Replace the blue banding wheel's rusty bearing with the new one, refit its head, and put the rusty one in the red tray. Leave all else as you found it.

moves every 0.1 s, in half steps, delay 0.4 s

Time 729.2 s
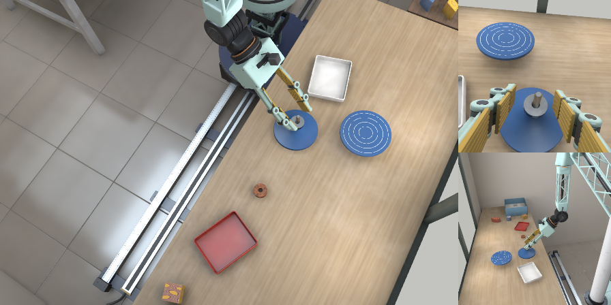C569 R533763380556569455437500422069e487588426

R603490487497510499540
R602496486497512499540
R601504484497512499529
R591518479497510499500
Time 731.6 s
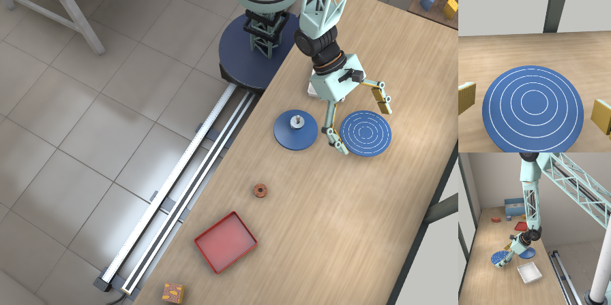C569 R584776367548568444424500435176e543600417

R500498500500500500462
hold
hold
hold
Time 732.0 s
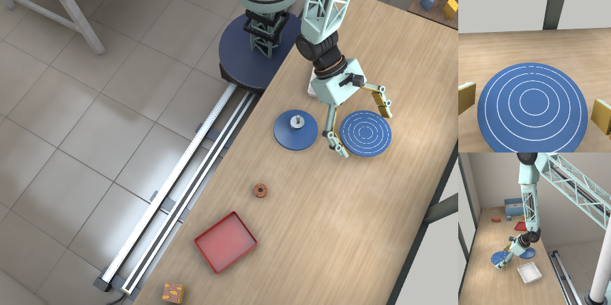C569 R585778366548568444424500435176e544603415

hold
hold
hold
hold
hold
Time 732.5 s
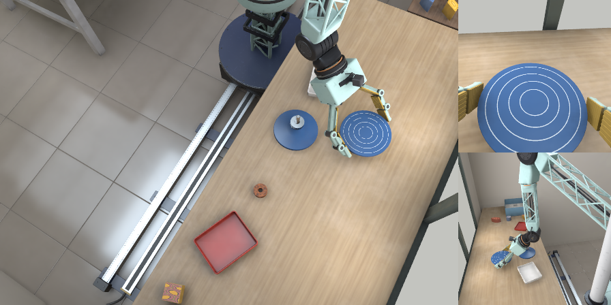C569 R585778366548568444424500435152e544603415

hold
R496478501500498500500
R490452502
R471426507500496500500
R451414511502494499500
R429418515502492499500
R414428517500488500500
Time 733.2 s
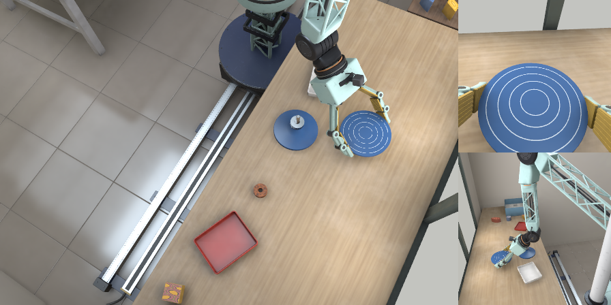C569 R585777366548567444424500435147e544602416

R404442519499488498500
R399452521501488497500
R395460522501488497500
R394466520500488500500
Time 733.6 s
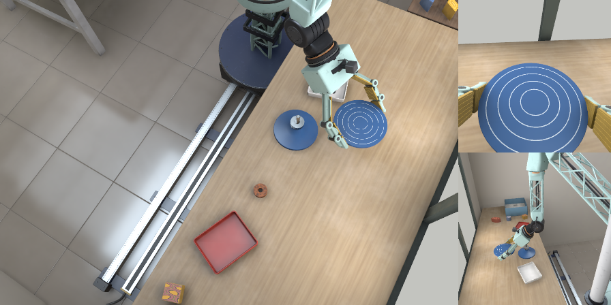C569 R576762368549568446426500433147e533587425

R394474520500488500500
R402484519500490500500
R428500513500492500500
R456514509
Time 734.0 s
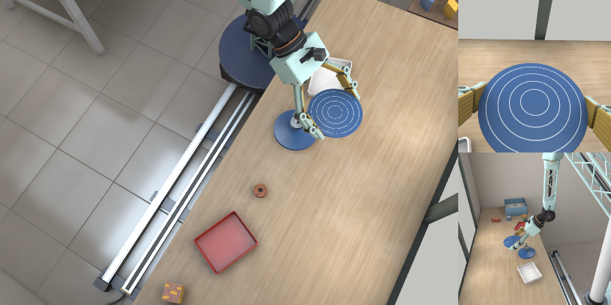C569 R556752372554568450432500426147e511578432

R483514505
R494506502501500502500
hold
hold
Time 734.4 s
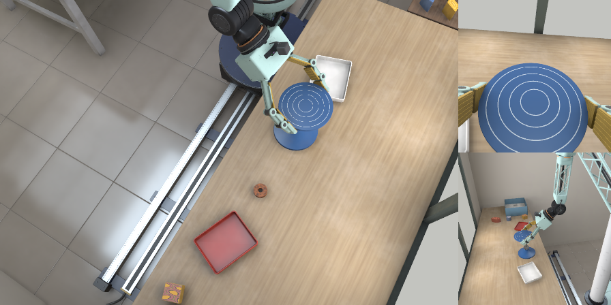C569 R537748376558567454438500421147e493576436

R500506500
R500516500
R499524498
R498524501
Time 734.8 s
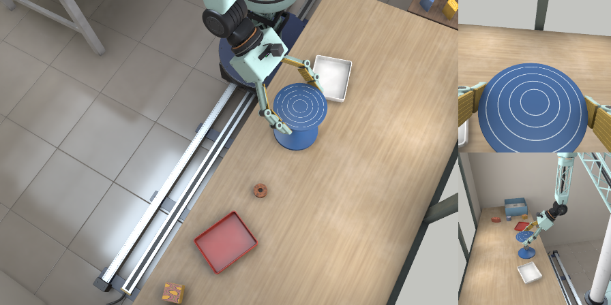C569 R535750376558567455439500421147e491577435

R498530501
R500538500
R500536500
R500526500500500500524
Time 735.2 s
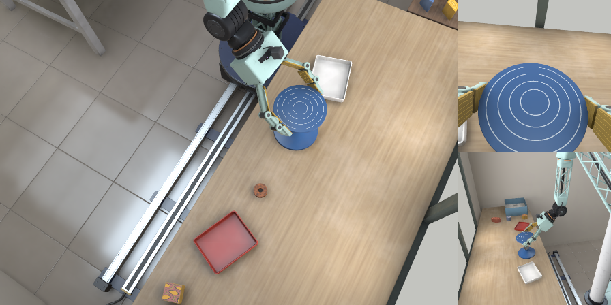C569 R535754376558568455439500421147e490580433

R498514501
hold
hold
hold
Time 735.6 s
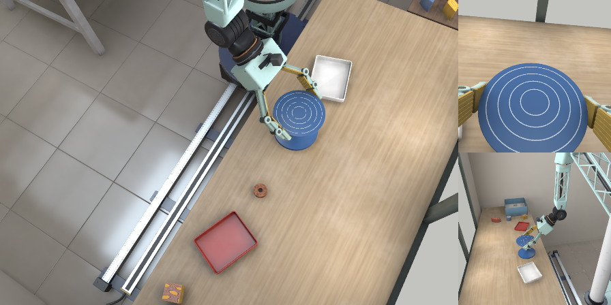C569 R535761376558567454439500421147e489586427

hold
hold
hold
R496478501500502500500
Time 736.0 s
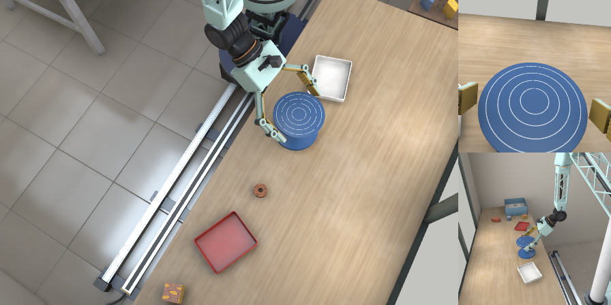C569 R535762376558567455439500421171e488588426

R488452503500506500500
R473424496500510500500
R457418485500512500460
R442428461499516498460
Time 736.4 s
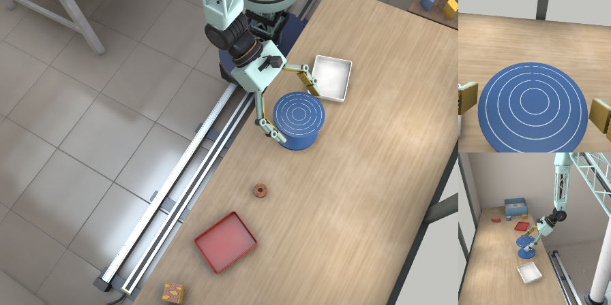C569 R535762376558567455439500421171e488588426

R430446442497522499460
R425474424497524499460
R425492418497524499460
R427514413497524499460
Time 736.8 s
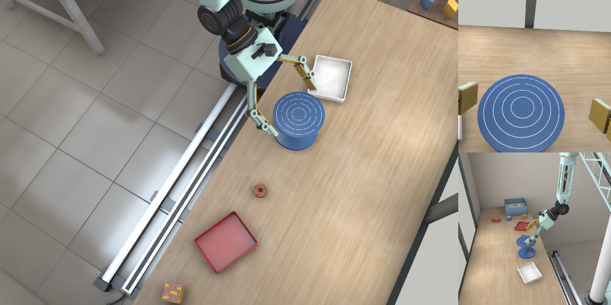C569 R529747374555567450433500426169e488576437

R432530415496526500460
R442552419496528500460
R455570425494528500460
R471584438494528500500
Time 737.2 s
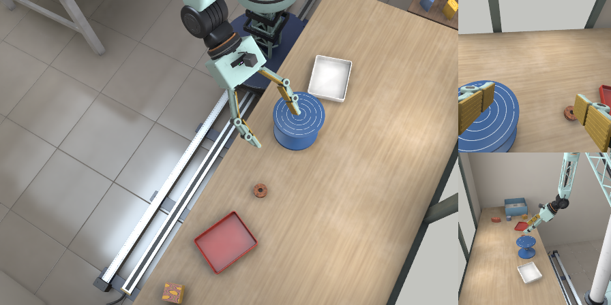C569 R513743359547566442422501437125e484573441

R484588453494526502500
R495574470496522501500
R500554483497516503500
R502528493
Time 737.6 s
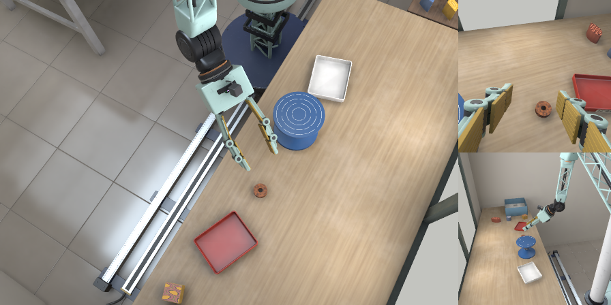C569 R502754343538565434413501451068e480584432

R502512499499504503500
hold
hold
hold
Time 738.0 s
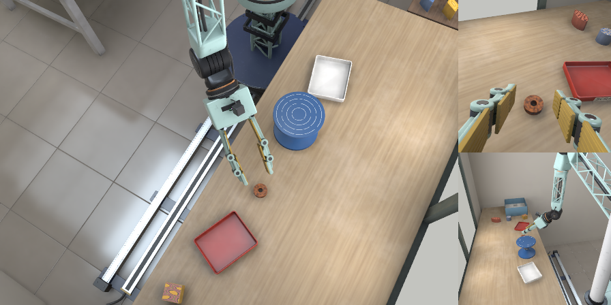C569 R501767337530563429408501461064e481597421

hold
R505520490
R507540480
R508552471
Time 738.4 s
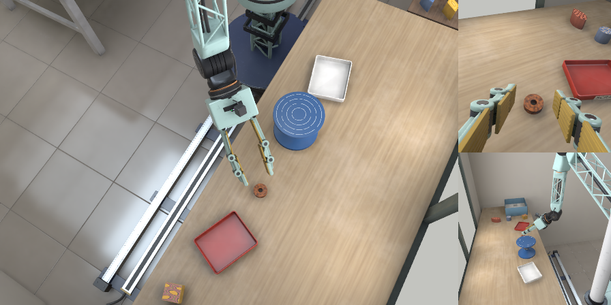C569 R501768337529563428407500462064e482598420

R507548474
R506538478
R507532484
R503514492
R501506497
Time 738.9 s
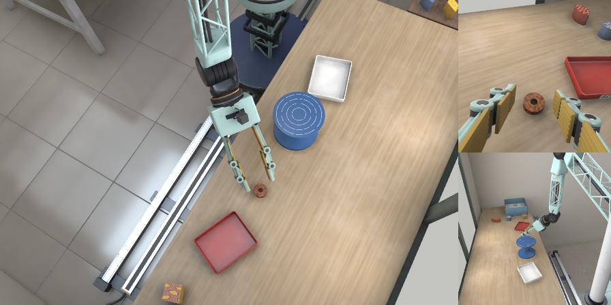C569 R502774334529564429407500462064e483604415

hold
R500500500500500500466
hold
hold
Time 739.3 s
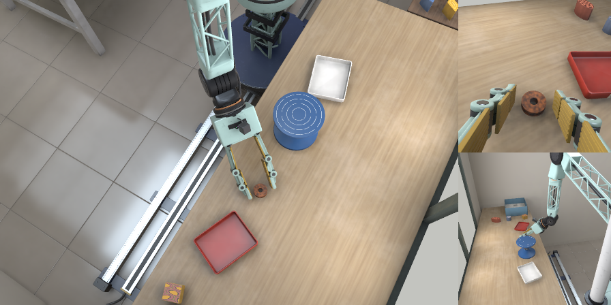C569 R503781330529563428407500462064e483611411

hold
hold
hold
hold
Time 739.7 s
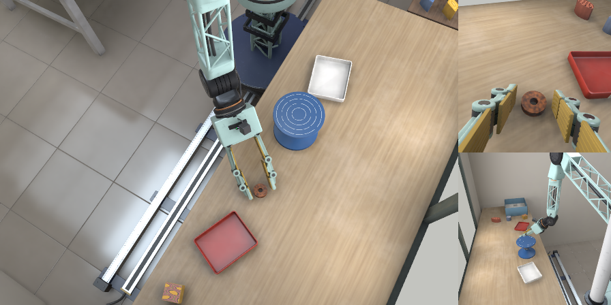C569 R503781330529563428407500462055e483611411

hold
R496478495500502500500
R488458485
R473444463500502500500
R458448437500504500500
R447460420502506499500
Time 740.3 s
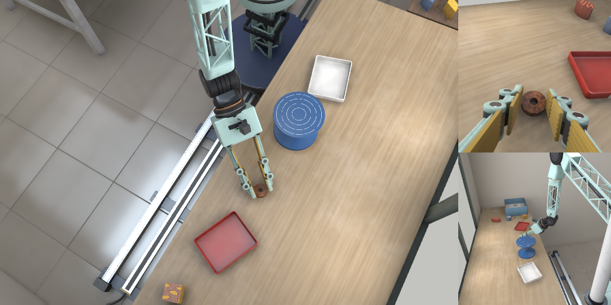C569 R503781330529563428407500462040e483611411

R440472414500508500500
R435484412498508501500
R436490409496508501500
R440496414496508501500
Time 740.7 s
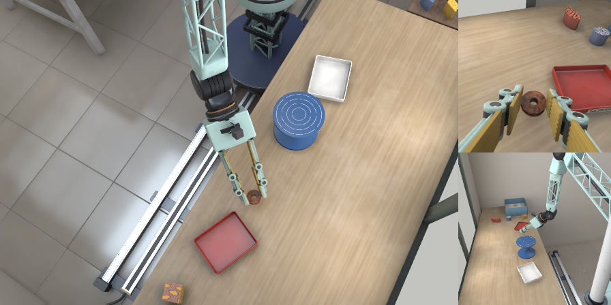C569 R497770321528563428407501464040e482604415

R445500421496508501500
R457506440496508501500
R471512460
R487508479
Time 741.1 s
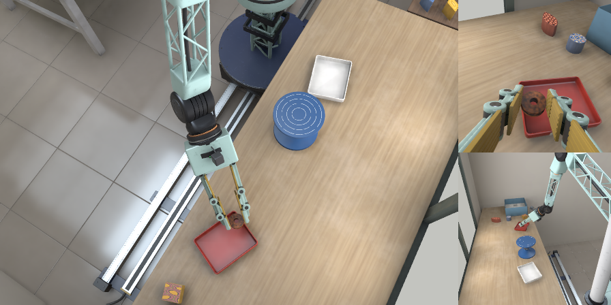C569 R484767302526564428405501468040e478607415

hold
hold
hold
hold
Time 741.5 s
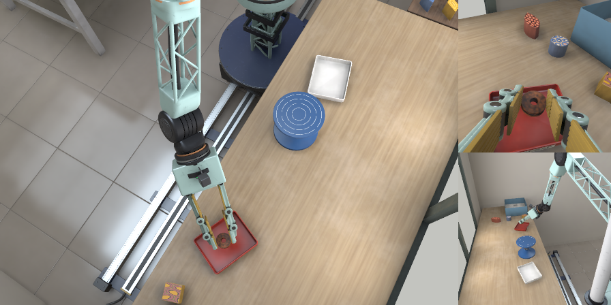C569 R476769291523564426404501471040e474613412

hold
R500518500
R500536500
R500546500
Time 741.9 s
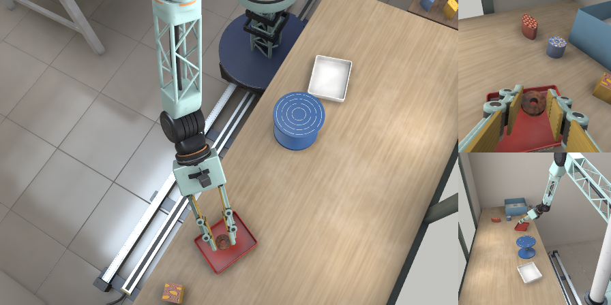C569 R476769291522563426404500471040e475614412

R500540500
R499530503
R501524502
hold
R500502500
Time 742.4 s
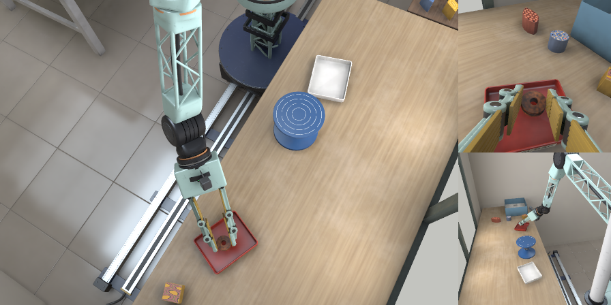C569 R476775291523563426404500471040e474619410

hold
hold
R500500500500500500524
hold
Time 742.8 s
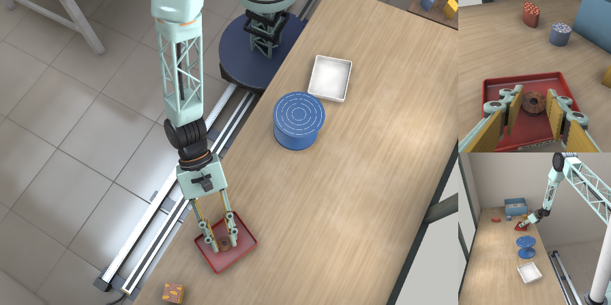C569 R476780291522563426404500471040e473623408

hold
hold
hold
hold
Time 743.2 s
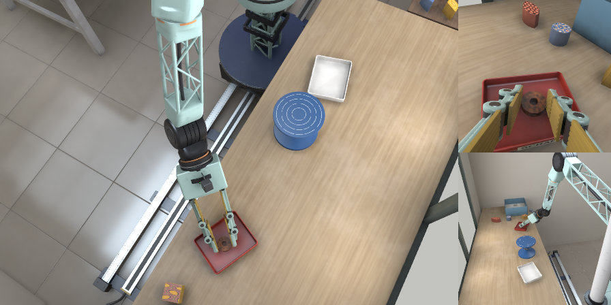C569 R476780291522563426404500471047e473623408

R501488502
R500464504
R496436517
R492416535
R490410551
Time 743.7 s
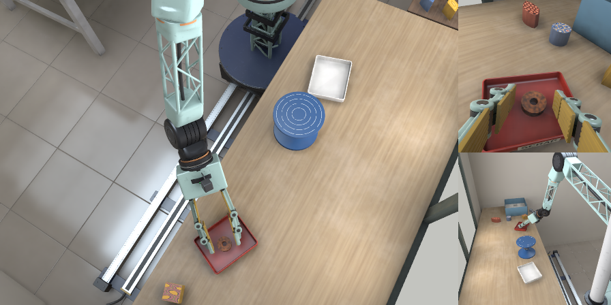C569 R476780291522563426404500471064e473623408

R489412560
R490428556
R491446542
R495468526
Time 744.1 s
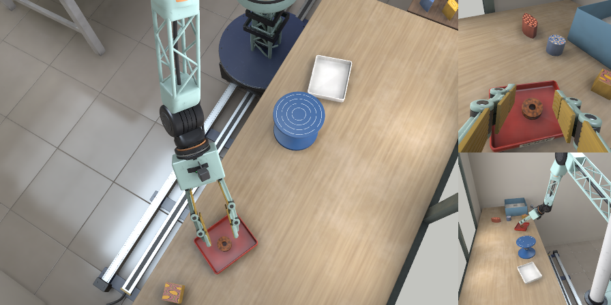C569 R475766296522563425404500472064e474612413

hold
hold
hold
hold
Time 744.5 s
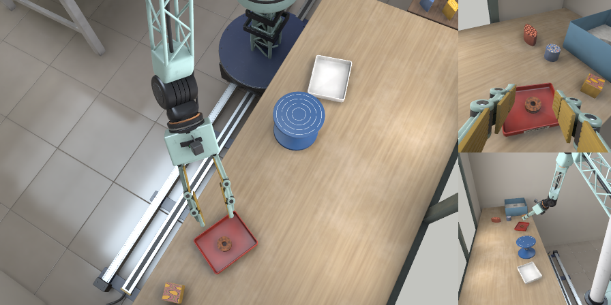C569 R473752306521563425404500472064e473597423

hold
hold
hold
hold
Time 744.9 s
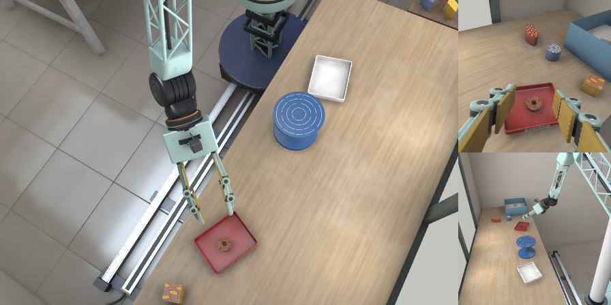C569 R473752307522563426404500472064e473595424

hold
hold
hold
hold
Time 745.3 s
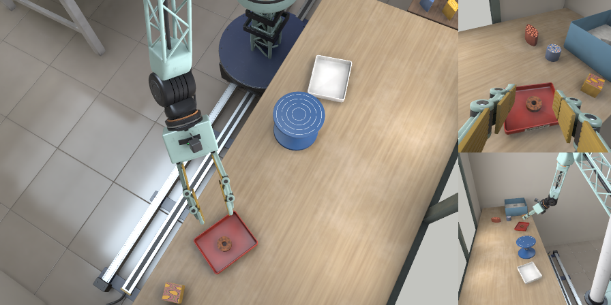C569 R473752307522563426404500471064e473595425

hold
hold
hold
hold
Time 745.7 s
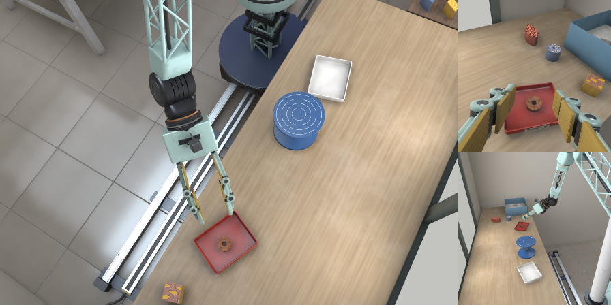C569 R473752307522563426404500471064e473595425

done
